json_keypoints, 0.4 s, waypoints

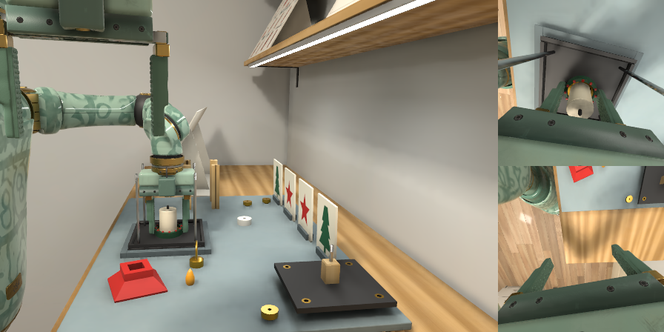R 362 -301 292, -1 1 -100, 98 18 -1, 110. L 412 129 42, 0 0 -100, 100 -1 0, 58. Base. Camera 447 -678 322, 16 97 -18, 99 -16 2
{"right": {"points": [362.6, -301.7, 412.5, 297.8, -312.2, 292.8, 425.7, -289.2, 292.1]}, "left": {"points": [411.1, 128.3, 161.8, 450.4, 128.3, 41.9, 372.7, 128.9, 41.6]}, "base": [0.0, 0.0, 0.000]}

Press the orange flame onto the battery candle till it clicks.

{"right": {"points": [362.9, -301.9, 412.4, 298.1, -312.4, 292.7, 426.0, -289.3, 292.0]}, "left": {"points": [411.5, 128.1, 160.4, 456.3, 128.1, 40.2, 365.6, 128.8, 40.6]}, "base": [0.0, -0.2, 0.000]}
